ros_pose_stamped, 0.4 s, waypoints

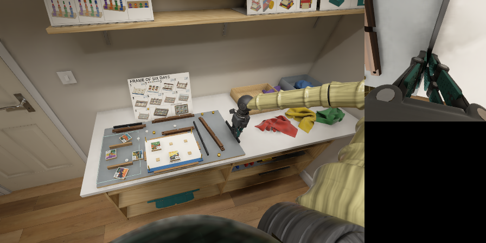R 592 -603 912, 1 0 -100, -18 -98 0, 7. Base. Head -24 44. Camera 125 -35 1650, 66 -29 -70, -41 -91 0
pose: {position: {x: 0.5921, y: -0.6028, z: 0.9120}, orientation: {x: 0.996, y: -0.088, z: 0.003, w: 0.001}}
gripper: {position: 0.0075}
base: {forward: 0.0000, left: 0.0000, turn_left: 0.000}
head: {pan: -0.418, tilt: 0.771}

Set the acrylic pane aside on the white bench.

pose: {position: {x: 0.5992, y: -0.5529, z: 0.9156}, orientation: {x: 0.996, y: -0.088, z: 0.002, w: 0.002}}
gripper: {position: 0.0000}
head: {pan: -0.416, tilt: 0.771}
